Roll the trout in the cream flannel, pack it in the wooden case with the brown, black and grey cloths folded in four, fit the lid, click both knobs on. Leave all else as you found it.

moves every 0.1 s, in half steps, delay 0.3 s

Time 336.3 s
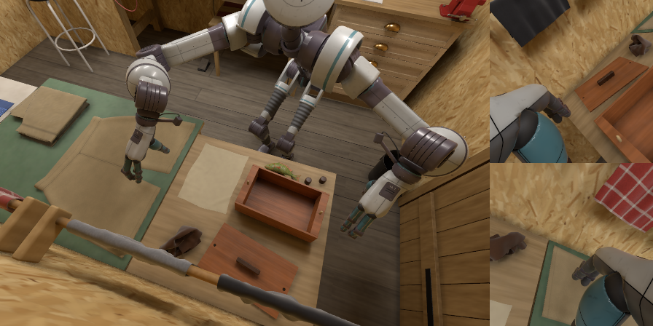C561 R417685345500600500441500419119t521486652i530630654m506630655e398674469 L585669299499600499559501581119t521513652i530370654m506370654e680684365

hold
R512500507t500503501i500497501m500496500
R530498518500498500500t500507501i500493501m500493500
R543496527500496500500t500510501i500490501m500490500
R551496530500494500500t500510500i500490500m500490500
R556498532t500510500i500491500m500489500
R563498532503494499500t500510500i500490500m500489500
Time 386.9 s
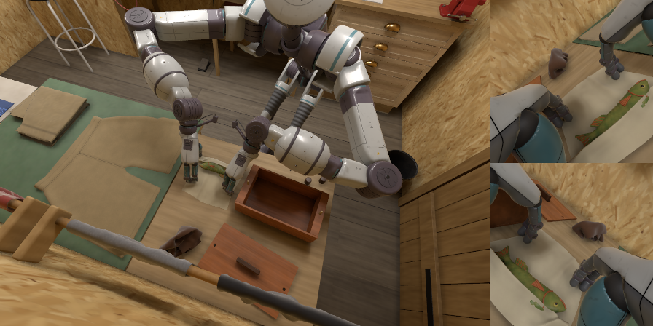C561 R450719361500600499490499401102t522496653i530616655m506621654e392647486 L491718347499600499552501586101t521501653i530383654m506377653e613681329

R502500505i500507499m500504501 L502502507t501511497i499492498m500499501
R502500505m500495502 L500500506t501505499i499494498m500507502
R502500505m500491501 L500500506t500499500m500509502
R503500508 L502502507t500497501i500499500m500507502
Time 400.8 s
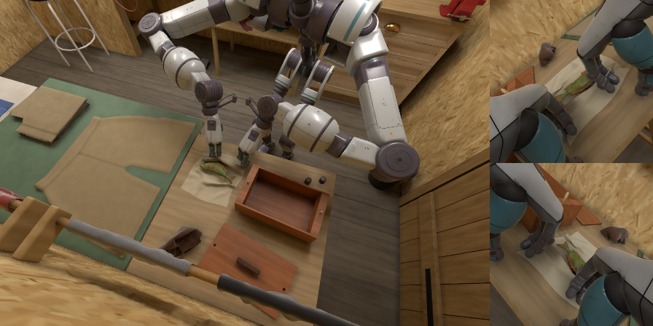C561 R471719386500600502500502400035t521531653i530586655m506586655e399661503 L504718376502600502554497584035t522470653i530415654m506414655e615660335

R505500515 L505500515
R504502512i500499500 L504502512
R505502510 L504502512
R503500508 L503500510
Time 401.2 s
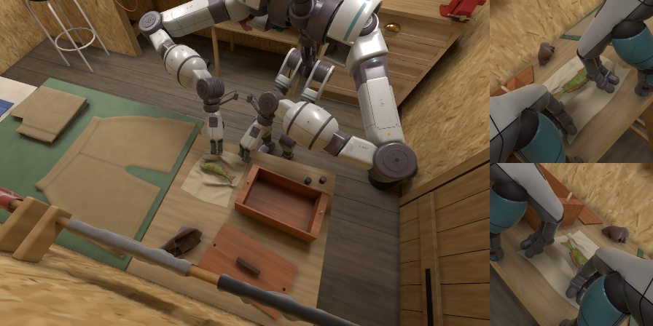C561 R472719390500600502500502400035t521531653i530586655m506586655e399661505 L505718380502600502554497584035t522470653i530415655m506414655e614660335

R500500504
hold
hold
Rt500501500i500499500m500499500 Li500501500m500501500
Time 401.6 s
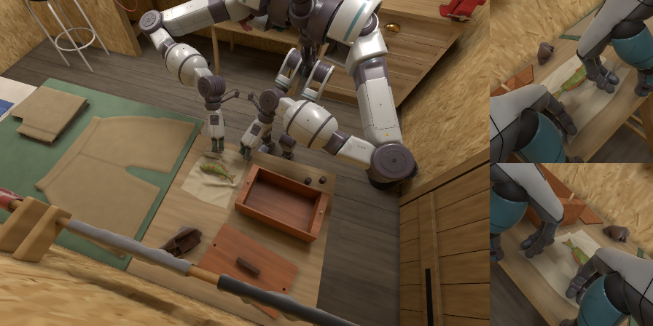C561 R473719392500600502500502400035t521531653i530585655m506586655e399661507 L506718382502600502554497584035t522470653i530415655m506414655e613661335

R499492497 L499492497t500499500i500502500
R500484496i500499500 L499484497t500494499i500505499m500503499
R496484494 L498484495t500499500i500501500m500501500
R493492491500502500500 L495490490i500499500
R484496485497504501500 L489496485499498502500
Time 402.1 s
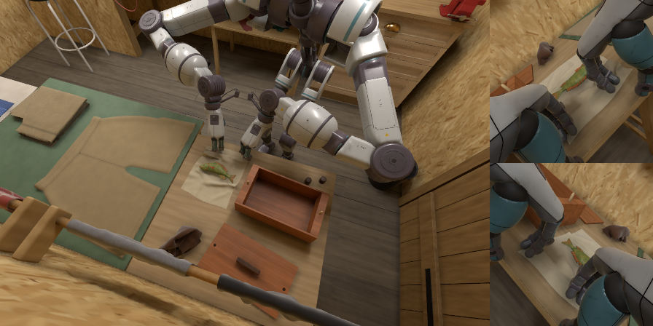C561 R473718391500600502500502400033t521531653i530585655m506585655e398660506 L506717382502600502554497584033t522469653i530416655m506415655e613660335

R475500480497506501500 L481500482e493494497
R468500477498506499500 L477500481497498501500e487492495
R466500477498506499500 L476500478497496501500
R469500480497506501500 L479500481
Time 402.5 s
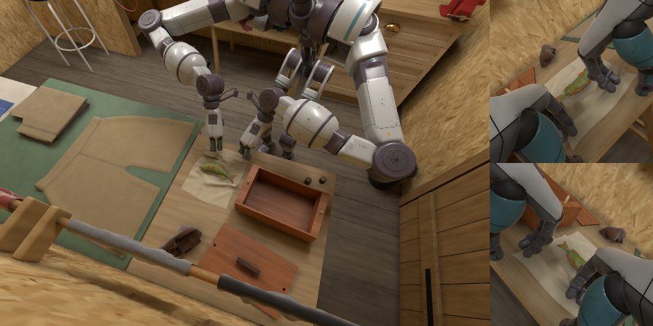C561 R470716389499600501498501400033t521531653i530584655m506585655e398660506 L504715380501600502553498585031t522468653i530416655m506416655e612659334

R476500484497506501500 L484500485497498501500
R486502491 L493504491
R495508496 L497510497
R500516500 L500516500
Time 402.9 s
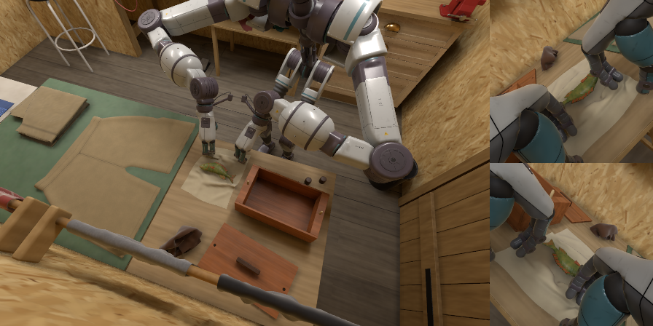C561 R463716384500600500493500400033t521531653i530584655m506585655e398659506 L499715375501600501552499586032t522468653i530416655m506416655e610659334

R500520500 L500518500
R500514500498502499500 L500512500
hold
hold
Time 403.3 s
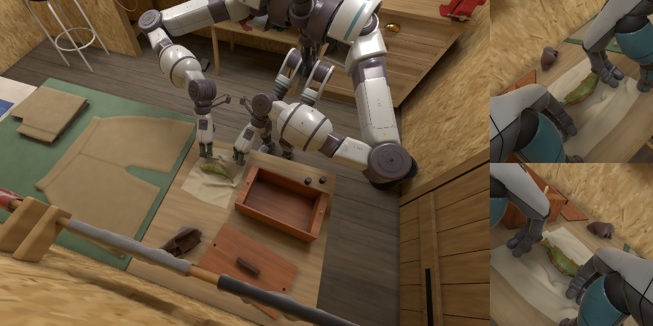C561 R462718383500600500492500400033t521531653i530584655m506585655e399661506 L499717375500600500551500586032t522468653i530416655m506416655e610661334

L500502500
Rt500502500i500498500m500498500 Lt500499500i500502500m500502500
Rt500505500i500495500m500495500 Lt500496500i500505500m500505500
Ri500494500m500495500 Lm500505500
Rt500506500i500494500m500495500 Lt500496500i500505500m500505500
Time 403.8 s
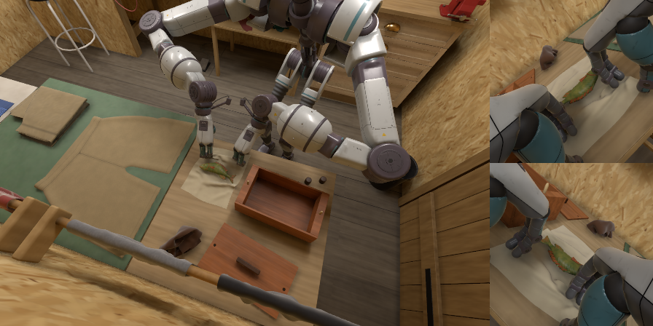C561 R462719383500600499491499400031t521532653i530583655m506583655e399661506 L499718374500600500551500586030t522468653i530417655m506417655e610661334

Rt500505500i500494500m500495500 Lt500497500i500505500m500505500
Rt500506500i500494500m500495500 Lt500497500i500505500m500506500
Rt500507500i500494500m500495500 Lt500497500i500506500m500506500
Rt500507500i500494500m500495500 Lt500496500i500506500m500506500
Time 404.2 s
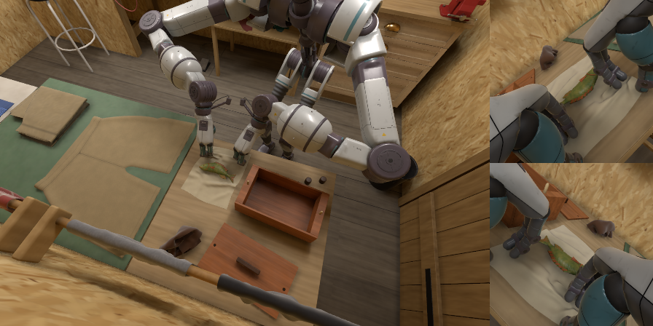C561 R462719383500600500491500400020t521536654i530575655m506577655e399661506 L499718375500600500551500586019t522463653i530423655m506424655e610661334

Rt501508499i500494500m500495500 Li500506500m500506500
Rt501509499i500493500m500494500 Lt499496500i500506499m500506499
Rt500508499i500493499m500494499 Lt499496500i500507499m500506499
Rt500506500i500493499m500494500 Lt500496500i500506500m500505500
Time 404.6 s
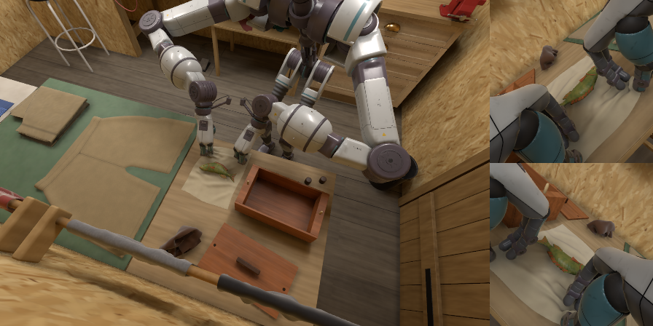C561 R462719383500600500491500400008t521541654i530569655m506571655e399661506 L499718375500600500551500586009t522459653i530429655m506431655e610661334

Rt500505500m500495500 Lt500496500m500504500
Rt500502499i500497499m500495500 Lt500495500i500505499m500504500
Rt500506498i500494498m500498499 Lt500495500i500505499
Rt501510497i499491497m500498499 Lt500495500
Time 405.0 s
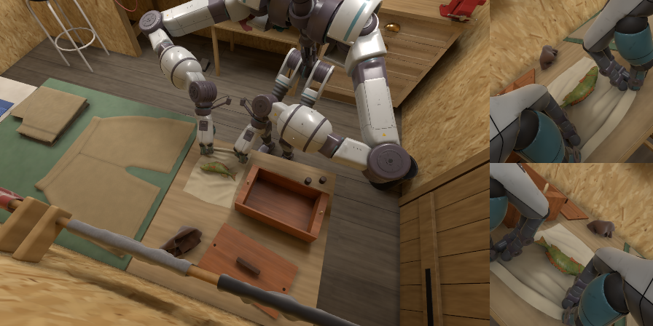C561 R462719383500600499491499400000t521547654i530565656m506564655e399661506 L499718375500600500551500586000t522455653i530435655m506437655e610661334

Rt501512497i499490497m500498499 Lt500494500
Lt500493499
Lt500493499
Lt501493497i500505498m500501499
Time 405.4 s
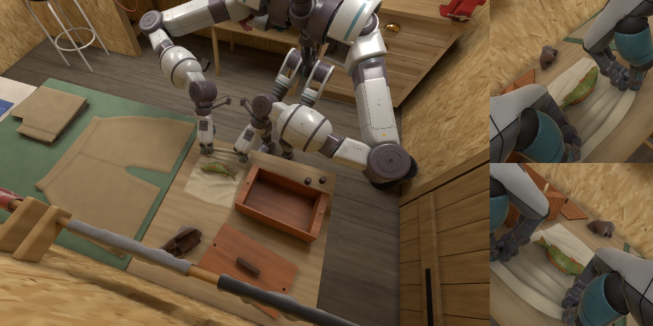C561 R462719383500600499491499400000t521547654i530565656m506562654e399661506 L499718375500600500551500586000t521452654i530437655m506440655e610661334

Rt501513496 Lt501490496i499507497m500503498
Lt501489496i499508497
hold
hold
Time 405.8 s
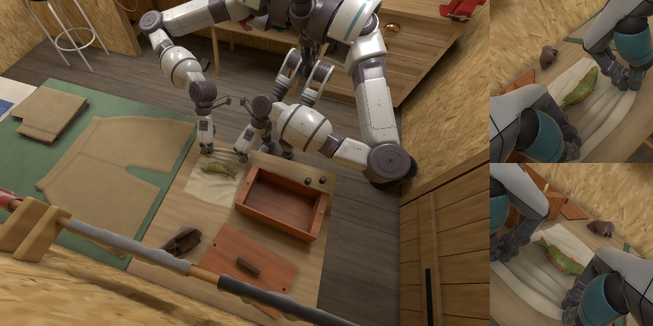C561 R462719383500600499491499400000t521547654i530564655m506561654e399661506 L499718375500600500551500586000t521450653i530438655m506440654e610661334

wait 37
R498496499t502515495i499489496m501497498 L498496499t503487496i499509496m500503498
R498490499t503524492i499483494m501495497 L498488499t504479492i499515494m501506497
R499482497t504533486i499478490m501492495 L499482497t505470488i499521491m501509496e498486495
R499478497 L499478497t505470487m501509495e498484495
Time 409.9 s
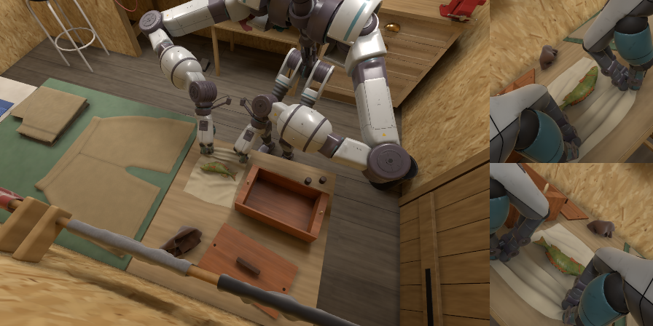C561 R462719383500600499491499400000t520547654i530563655m506562654e399661506 L499718375500600500551500586000t520449653i530438655m506440654e610661334

R499476497i498477490 L499476497e500486496
R499476497 L500476496t503500500i501498500m500495500e499486497
R500476496 L497478492i501497500e500486496
R498476493 L495476490i501497500m500496501e500486496
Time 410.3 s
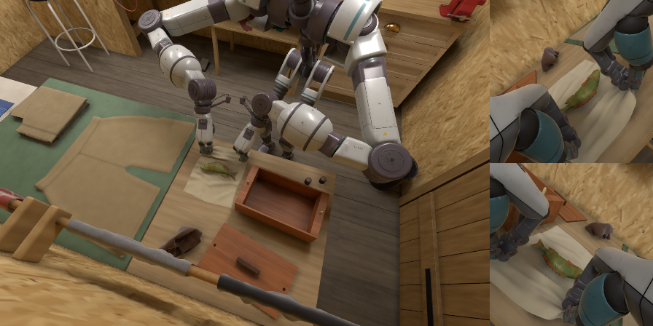C561 R462714382500600499491499400000t520549654i529564655m506562654e398659505 L498713374500600500551500586000t519449653i529439654m506441654e609658334

R498478493 L495478490t503492498i500501499m500501500e500488496
R498480493 L495480490t503491498i500502499e499488497
R498484493 L495484490t502495499i500498500m500501500e498492499
R498486495 L495488490t502499499i501496500m500499500e501490498
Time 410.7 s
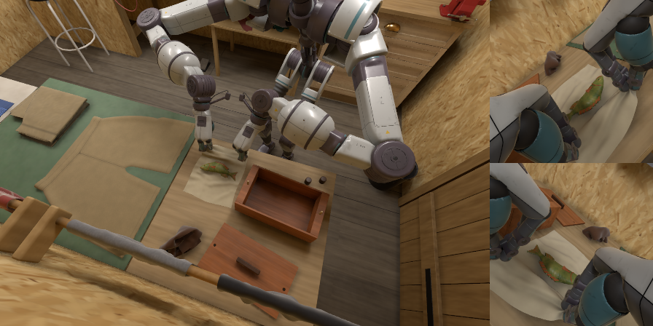C561 R462709381500600499491499400000t520549654i531562655m506562654e398657504 L498708372500600500551500586000t519451653i530439654m506436654e609655333

L497494492
L499496497i501496500
Lt502496499i500497500m500501500
R501500498 Lt502495499i500497500
